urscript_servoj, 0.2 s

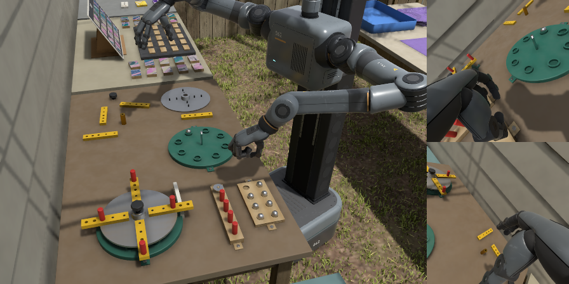R joints 59 86 -28 122 81 -87 50, 548 -264 339, 0 0 -100, 100 0 0, 96, tips 17 -13 122, 29 106 123, 6 107 125, -18 107 121. L joints 38 90 -50 132 68 -43 26, 512 213 90, 0 1 -100, -82 58 0, 12, tips 17 -26 107, 26 -67 109, 6 -44 75, -13 -40 66. Torso joints 566. Base. Camera 1182 962 871, -48 -66 -58, -81 59 0
servoj([1.0239, 1.5083, -0.4827, 2.1297, 1.4124, -1.5117, 0.8806]) # right
rq_move(0) # right
set_thumb([0.017, -0.013, 0.122]) # right
set_index([0.029, 0.106, 0.123]) # right
set_middle([0.006, 0.107, 0.125]) # right
set_ring([-0.018, 0.107, 0.121]) # right
servoj([0.6669, 1.5762, -0.8671, 2.3115, 1.1852, -0.7559, 0.4518]) # left
rq_move(222) # left
set_thumb([0.017, -0.026, 0.107]) # left
set_index([0.026, -0.067, 0.109]) # left
set_middle([0.006, -0.044, 0.075]) # left
set_ring([-0.013, -0.040, 0.066]) # left
set_torso([0.566])
set_base([0.000, 0.000, 0.0000])

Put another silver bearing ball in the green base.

servoj([1.0247, 1.5068, -0.4841, 2.1288, 1.4108, -1.5123, 0.8805]) # right
servoj([0.5981, 1.6779, -0.8658, 2.2715, 1.2948, -0.6378, 0.3063]) # left
rq_move(220) # left
set_index([0.025, -0.067, 0.109]) # left
set_ring([-0.013, -0.040, 0.067]) # left
set_base([0.000, 0.000, 0.0002])
